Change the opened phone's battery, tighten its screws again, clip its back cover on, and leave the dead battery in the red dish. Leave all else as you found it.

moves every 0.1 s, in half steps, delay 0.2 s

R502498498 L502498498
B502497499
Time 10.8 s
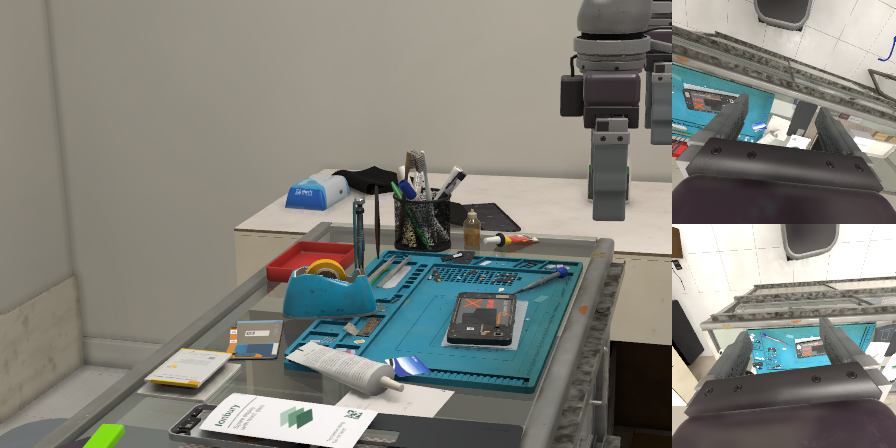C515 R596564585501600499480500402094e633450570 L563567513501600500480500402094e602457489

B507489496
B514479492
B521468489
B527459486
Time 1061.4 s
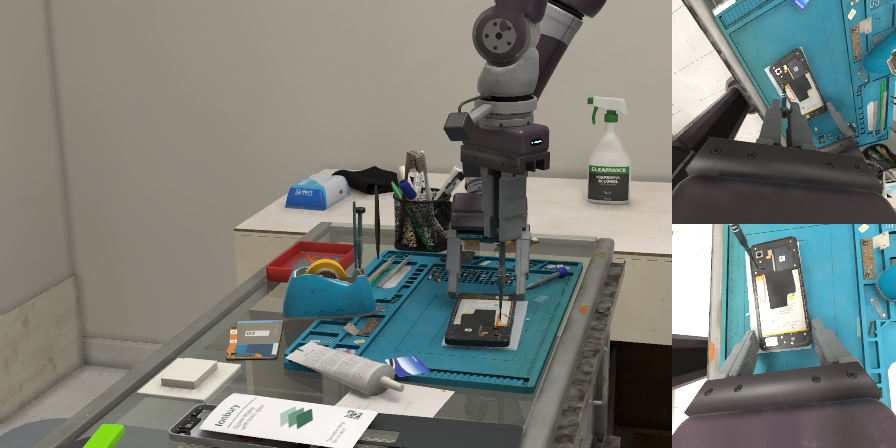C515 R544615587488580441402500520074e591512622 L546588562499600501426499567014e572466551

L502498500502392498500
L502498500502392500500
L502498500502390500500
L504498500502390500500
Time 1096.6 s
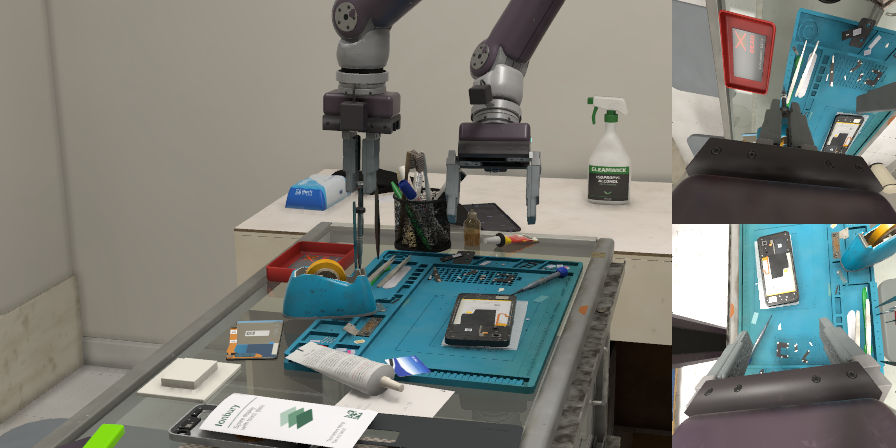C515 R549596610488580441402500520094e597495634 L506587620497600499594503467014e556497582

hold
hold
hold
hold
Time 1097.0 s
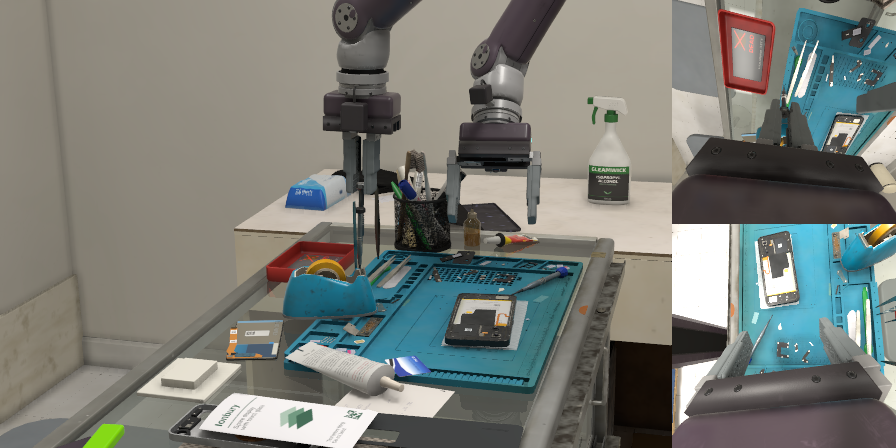C515 R549596610488580441402500520094e597495634 L506587620497600499595503467014e556498581

hold
hold
R502498496 L502498496
hold
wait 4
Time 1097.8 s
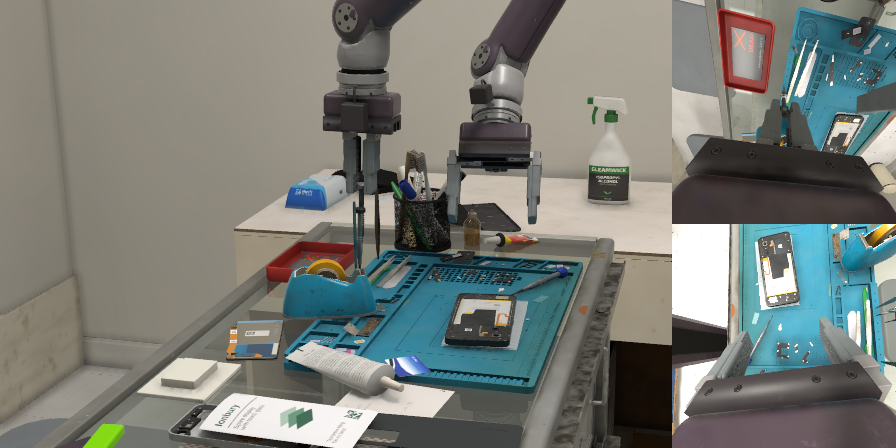C515 R549596610488580441402500520094e597495634 L506587619497600499595503467014e556497581

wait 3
L504502496
L507508493
L507510495
L504508496
L502504498
hold
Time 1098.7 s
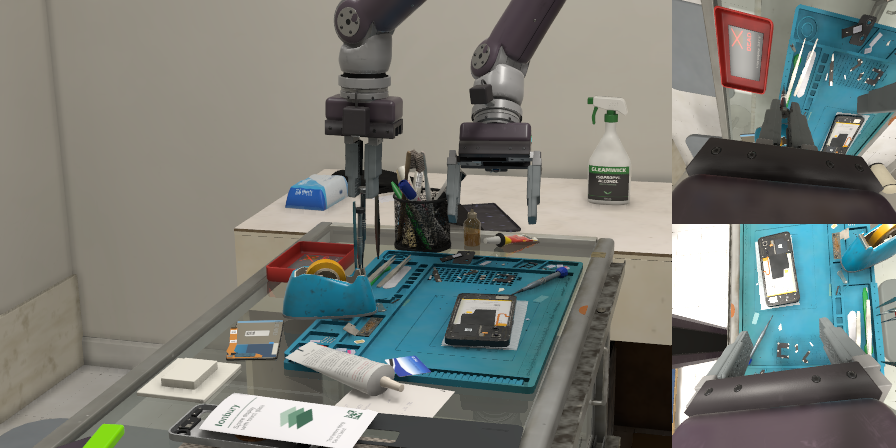C515 R549596610488580441402500520094e597495634 L507589619497600499595503467014e556498581

hold
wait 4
L502500498
hold
L502498498
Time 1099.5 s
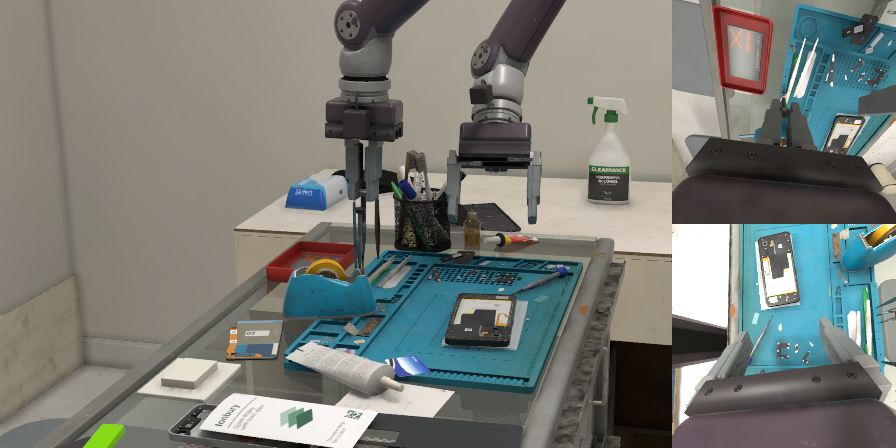C515 R549596610488580441402500520094e597495634 L507589619497600499595503467014e555498581

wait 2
L502500498
L502502498
L502502498
L502502498
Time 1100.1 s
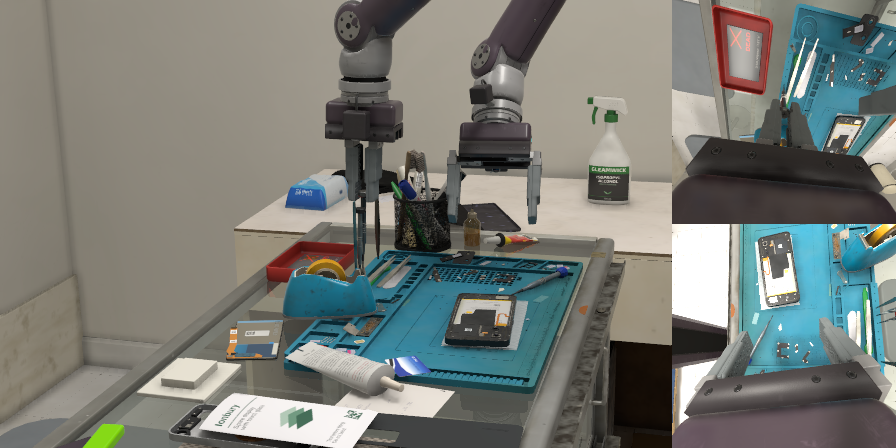C515 R549596610488580441402500521094e597495634 L507590619497600499595503467014e555498581

L502502498
L502502498
hold
hold
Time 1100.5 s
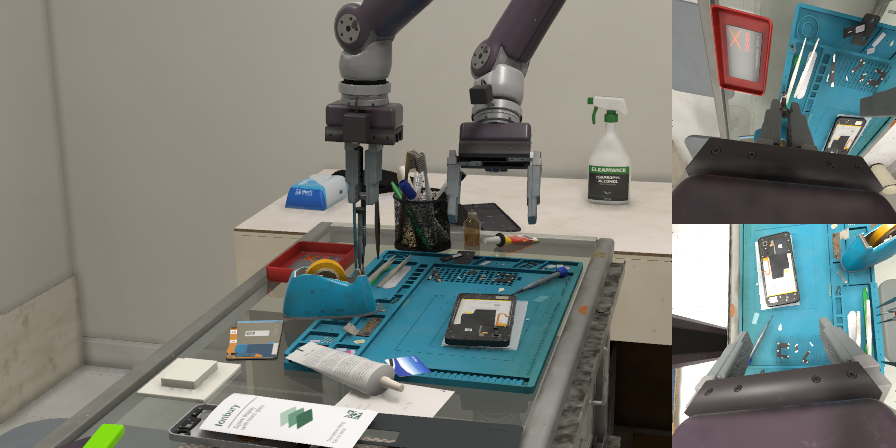C515 R549596610488580441402500520094e597495634 L507591619497600499595503467014e555499581

hold
L502502498
L502504498
L502504498
L502502498
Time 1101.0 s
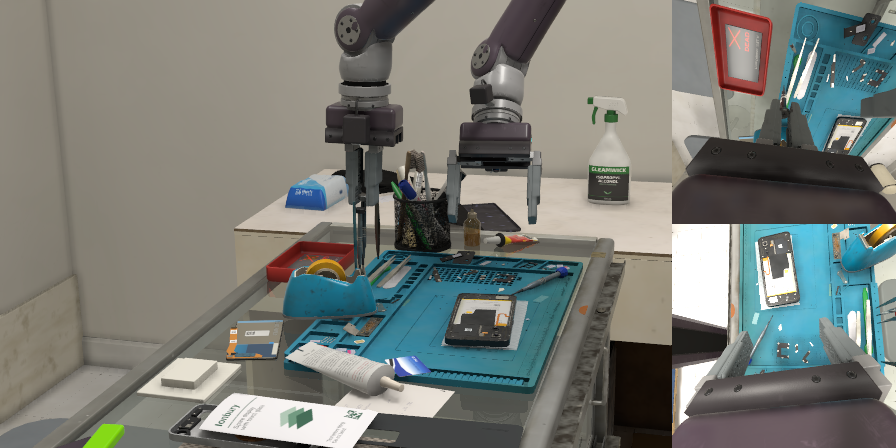C515 R549596610488580441402500520094e597495634 L507592619497600499595503467014e555499582

hold
L502500498
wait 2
L502500498500500500517
hold
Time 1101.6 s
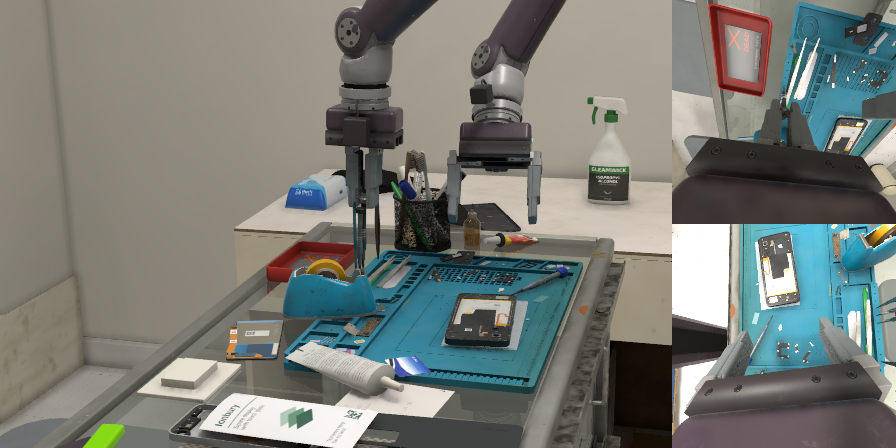C515 R549596610488580441402500521094e597495634 L507592619497600499595503467014e555500582

hold
hold
L502488498
L502468498
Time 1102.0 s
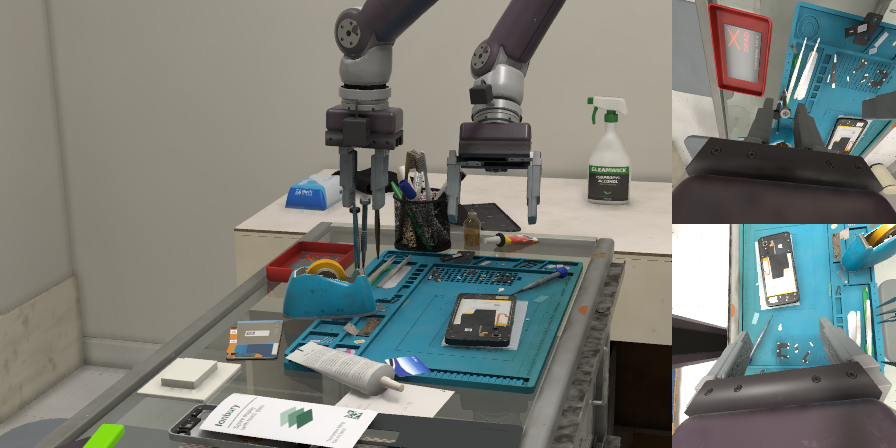C515 R549596610488580441402500520094e597495634 L507592619497600499595503467031e555500582

L503454488500502500500
L505450472500510500500
L508464447500520500540
L511486419498530500540
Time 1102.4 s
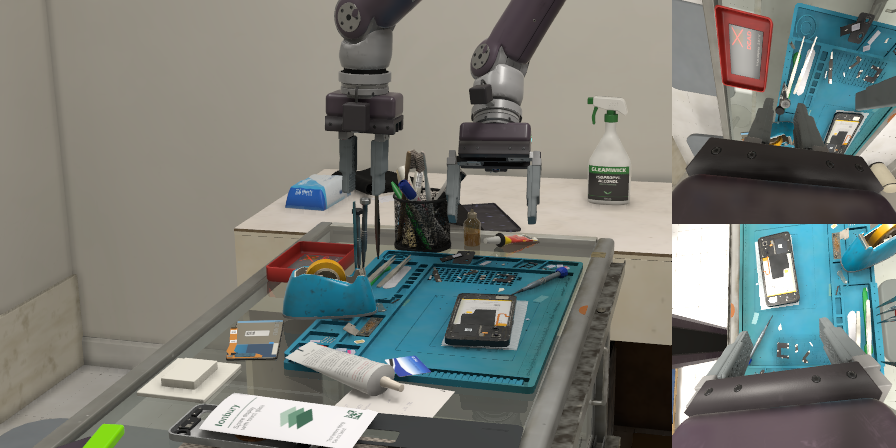C515 R549596610488580441402500520094e597495634 L507585616496600499593503465031e556493579

L513504399498536498540
L511510393498538498518
L511510395498538498500
L511510395498538498500
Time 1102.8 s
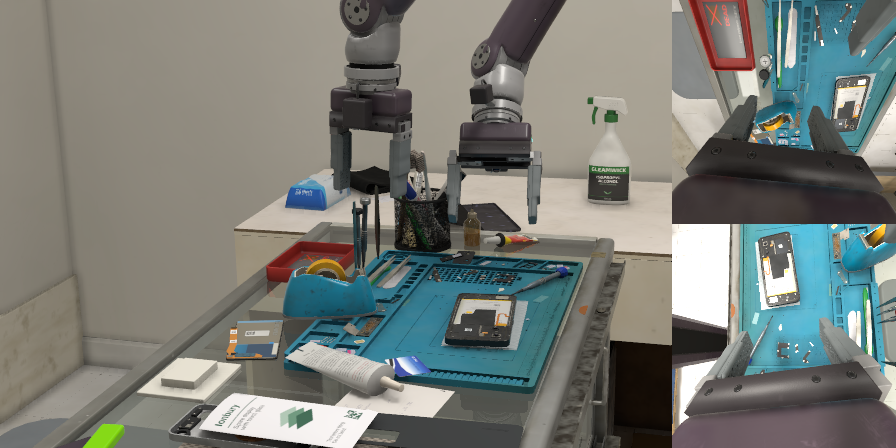C515 R549596610488580441402500520094e597495634 L509584598497600500582503443081e556483570

L513512395498538498500
L513512395498540500500
L513514395498538500500
L511516395496538498500
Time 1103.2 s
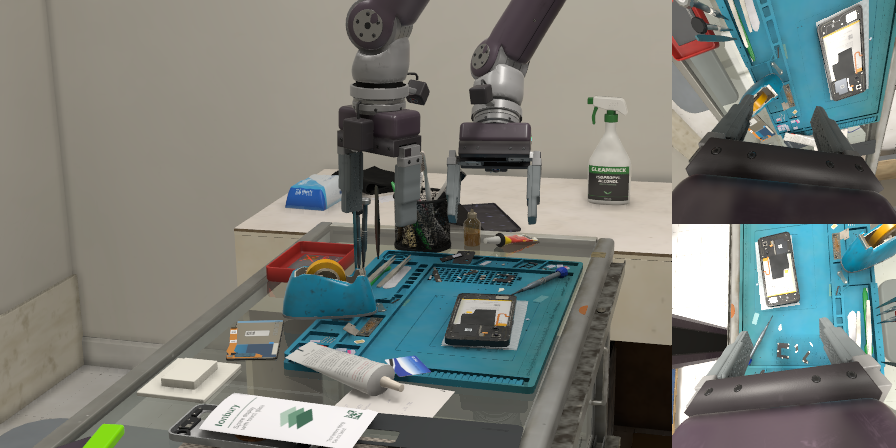C515 R549596610488580441402500520094e597495634 L511587576497600500563502422081e555478558

L511518395496538498500
L511518397498538500500
L513520397498538500500
L513524395498540500500
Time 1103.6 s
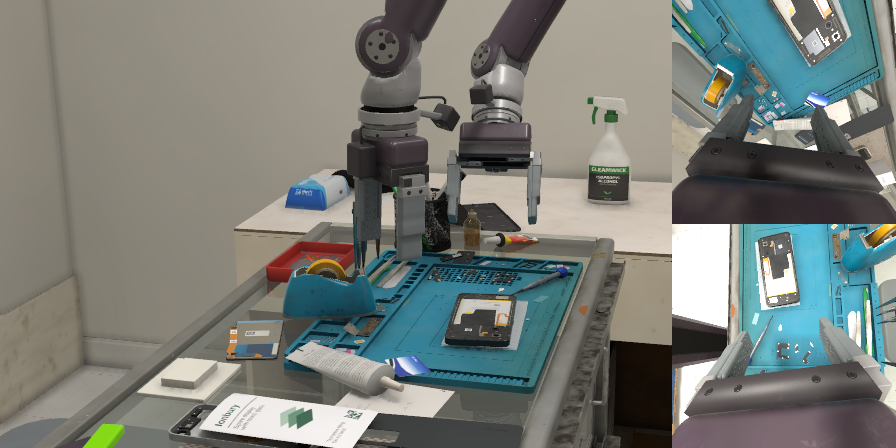C515 R549596609488580441402500520094e597495634 L513591554498600500539501408081e554476546

L513526395498538500500
L511526395498538500500
L511528395498538500500
L511528395496538500500
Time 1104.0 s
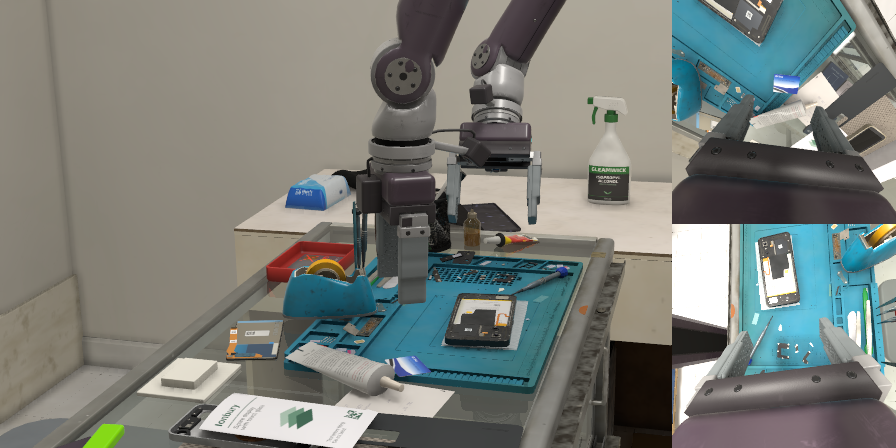C515 R549596609488580441402500521094e597495634 L515596533498600501512501401081e552479533

L511528395496538500500
L513528397498538500500
L512528405498536500500
L508526422498528500500
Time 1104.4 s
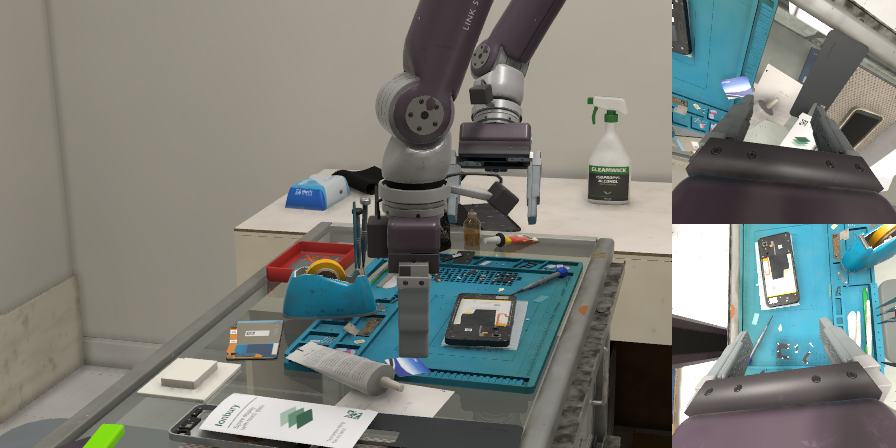C515 R549596609488580441402500521094e597495634 L517602511499600501484501401081e551484518

L506528446498520500500
R502500502 L505530472
L503524490
L500510500498500502500
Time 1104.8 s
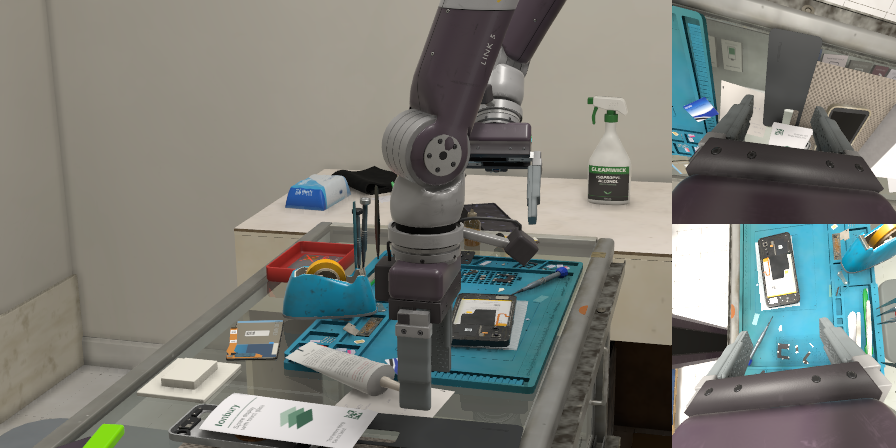C515 R549596609488580441402500521094e597495634 L518609499500600501469501405081e550490510

hold
hold
hold
hold
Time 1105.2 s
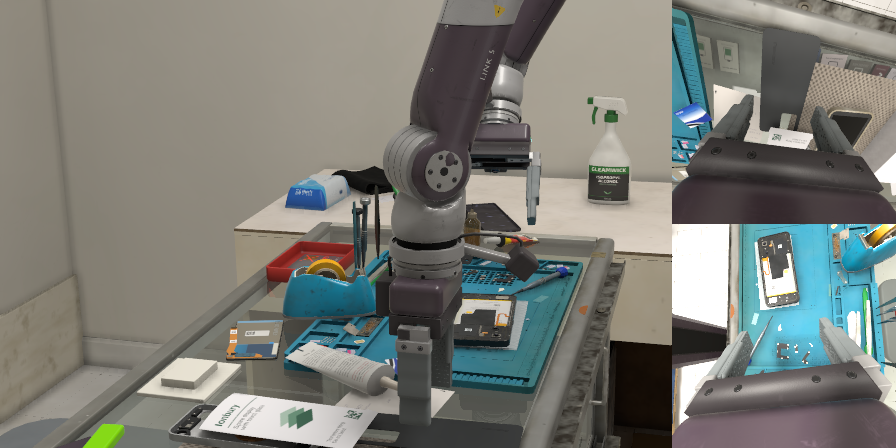C515 R549596609488580441402500521094e597495634 L518610499499600500469500405081e549491510

hold
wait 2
L504498504
hold
L502496502
